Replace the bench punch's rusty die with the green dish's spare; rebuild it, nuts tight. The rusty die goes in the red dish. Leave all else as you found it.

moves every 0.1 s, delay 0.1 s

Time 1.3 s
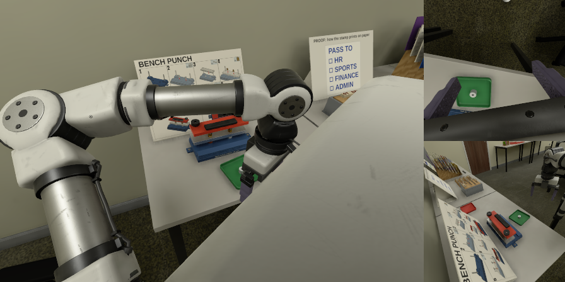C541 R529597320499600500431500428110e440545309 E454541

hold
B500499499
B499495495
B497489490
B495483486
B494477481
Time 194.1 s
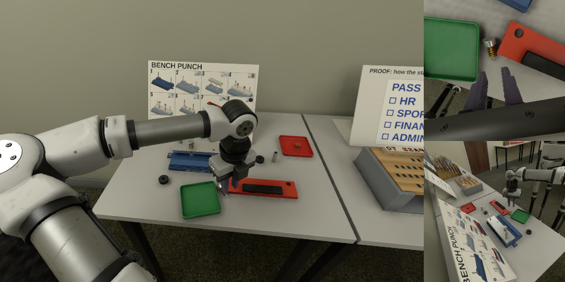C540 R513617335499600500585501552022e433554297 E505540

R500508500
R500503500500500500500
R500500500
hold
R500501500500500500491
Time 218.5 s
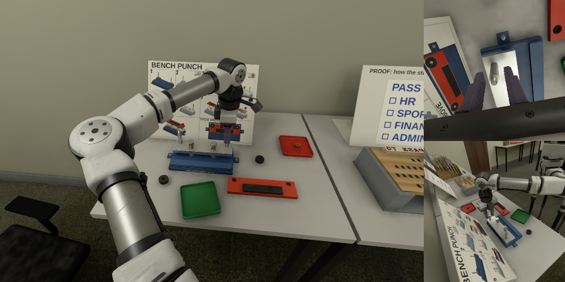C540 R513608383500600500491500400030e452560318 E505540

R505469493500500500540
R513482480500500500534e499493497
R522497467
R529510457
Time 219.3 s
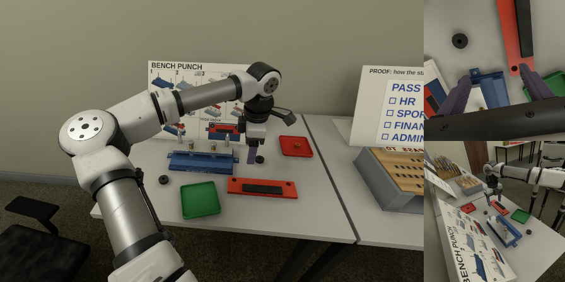C540 R531606358499600501491501400074e451556317 E505540

R520518469
R514513480
R508508488
R504504495
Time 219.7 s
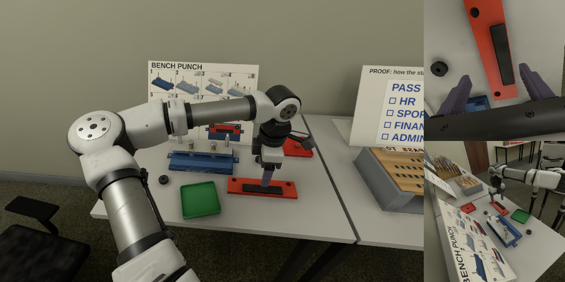C540 R538613346500600501491501400074e453558318 E505540

hold
R500500500
hold
R500502500
R500512500
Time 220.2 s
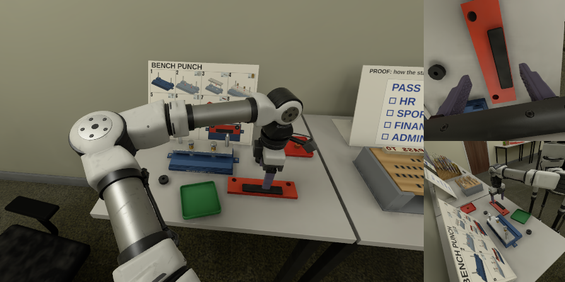C540 R539614345500600500491500400074e453558319 E505540

R500523501
R500529501
R500529500
R500522500
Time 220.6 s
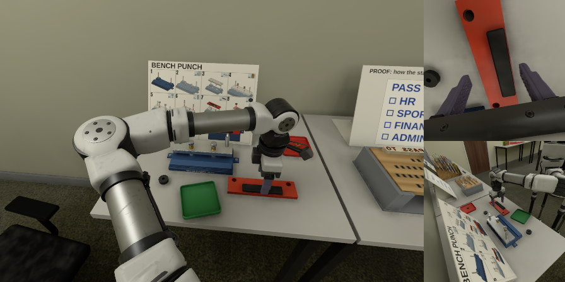C540 R539622346500600500491500400074e453562320 E505540

R500513500
R500506500
hold
hold
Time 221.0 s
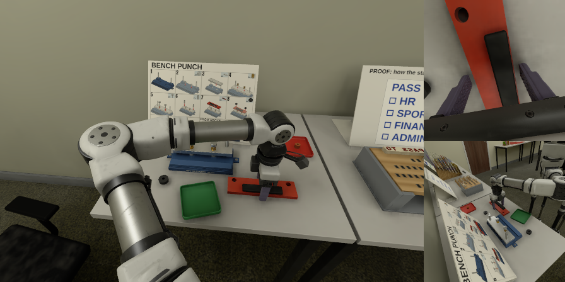C540 R539628346500600500491500400074e453565320 E505540

R500499500500500500471
hold
R500500500
hold
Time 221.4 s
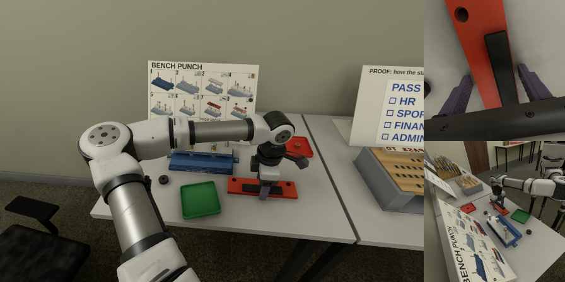C540 R539628346500600500491500400062e453565320 E505540

hold
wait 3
R500495500
R499488501
R493480505
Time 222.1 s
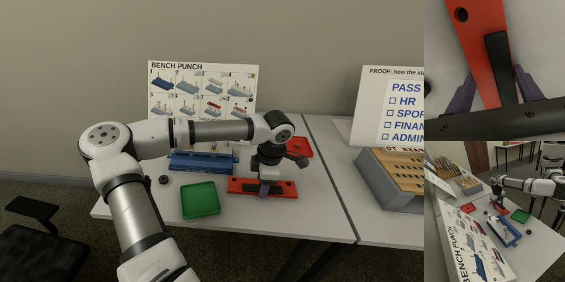C540 R539627345500600500491500400058e453564320 E505540

R487476510
R481474514
R478475517
R476476519
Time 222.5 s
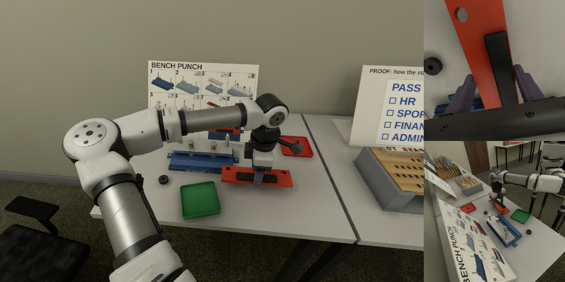C540 R533618350500600500491500400058e450561317 E505540

R475478519
R475479519
R474480520
R474481520
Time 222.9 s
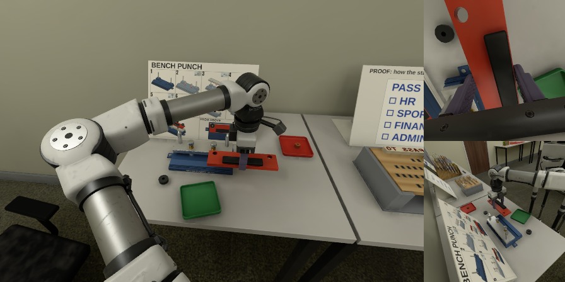C540 R522609358500600500491500400058e446558313 E505540

R473481520
R473482520
R473483521500500500500
R473485521
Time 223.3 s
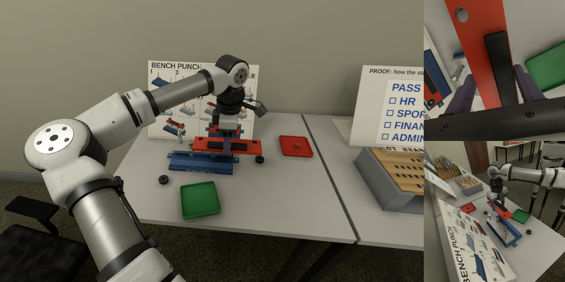C540 R511602367500600500491500400058e443556310 E505540

R472486521
R471488522
R472491522
R476499518
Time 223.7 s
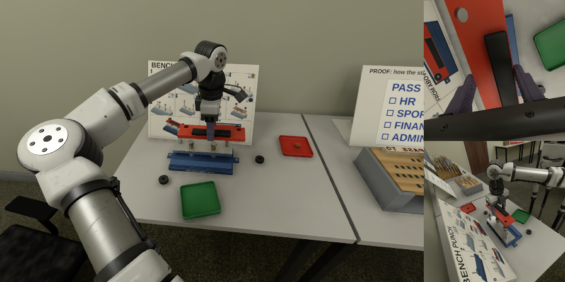C540 R498597376500600500491500400058e442555308 E505540

R482507514
R490515508
R497518503
R500514500
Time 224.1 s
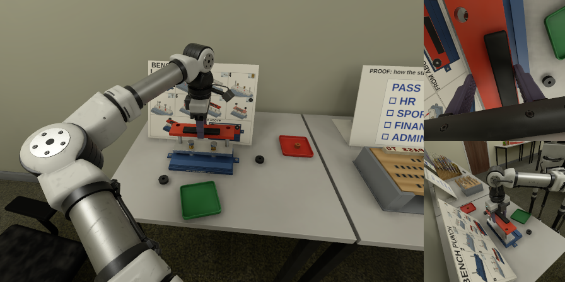C540 R492601381500600500491500400058e441557308 E505540

R500508499
R500504499
hold
hold
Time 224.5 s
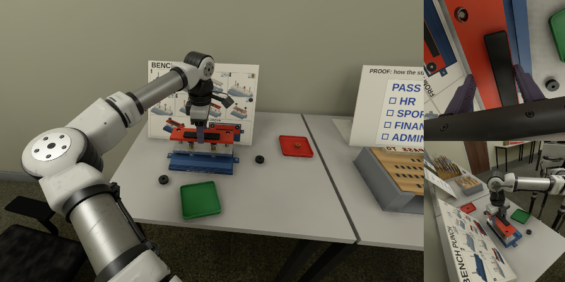C540 R492605381500600500491500400058e440560308 E505540

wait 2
R500499500
R500501500
R500502500
R500501501
hold
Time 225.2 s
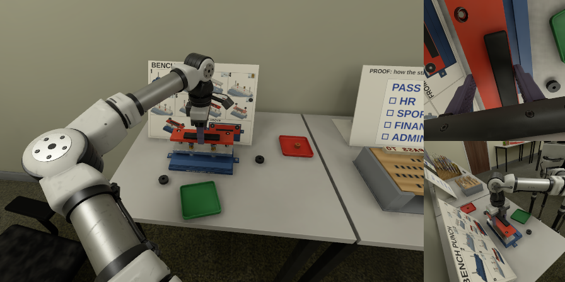C540 R492606381500600500491500400058e440560308 E505540

R501499499
R501499498
R499499499
hold
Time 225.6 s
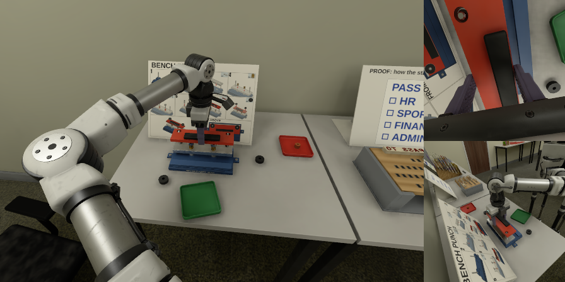C540 R492606381500600500491500400058e440560308 E505540

R499499500
R500499500
hold
R501499500
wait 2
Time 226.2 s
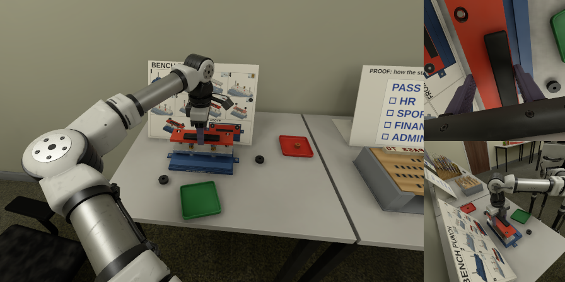C540 R492606381500600500491500400058e440560308 E505540

R500502500
R500505500
R500505500
R500504500500500500516
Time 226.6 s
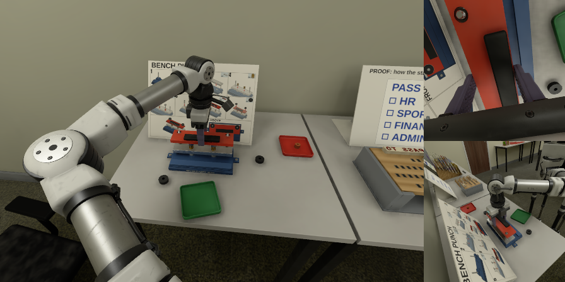C540 R492608381500600500491500400058e440561309 E505540

hold
hold
hold
hold
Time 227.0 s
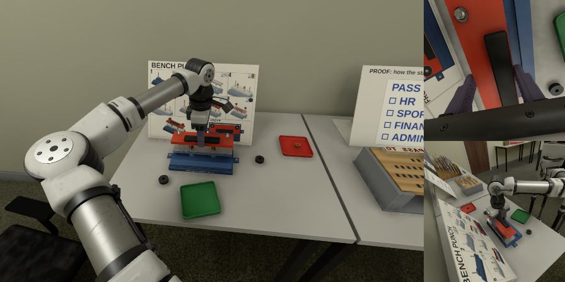C540 R492609381500600500491500400059e440562309 E505540

hold
hold
hold
R500490499
R501478499500498500478
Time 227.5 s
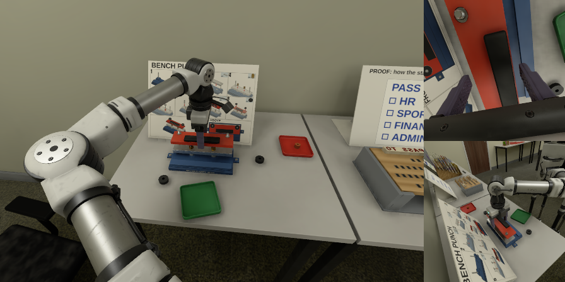C540 R492609381500600500491500400074e440562309 E505540

R505469499500491500500
R513468499500482500500
R530476497500469500500
R545488494500457500500
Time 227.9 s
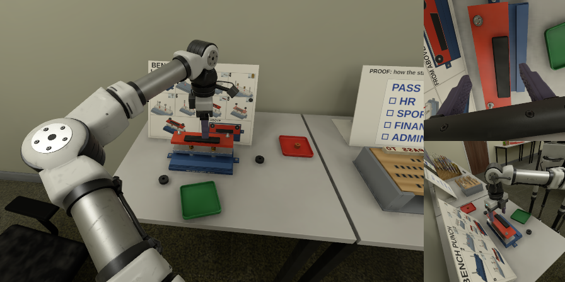C540 R496596380500600500510500401067e443555309 E505540

R552501493500450500500
R553509494500446500500
R551516494499444499500
R550520494500444499500
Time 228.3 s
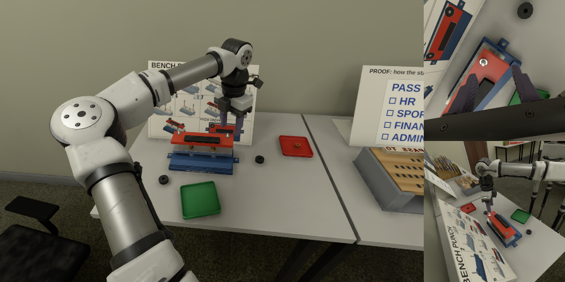C540 R518597378499600500575501433052e453549315 E505540

R548526494500444499500e526502517
R546529494500447500500e524514519
R536530495500458500500e520517517
R526526496500470499500
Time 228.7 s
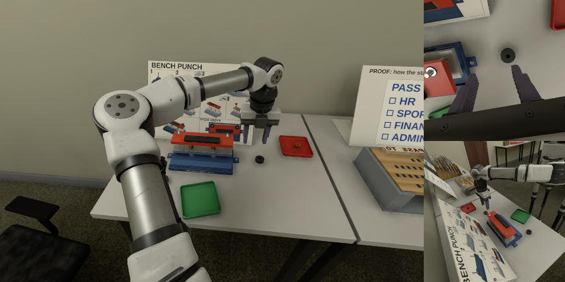C540 R538608376499600500600501505052e464550322 E505540

R514519498500481499500
R506513500500489500500
hold
R500502500
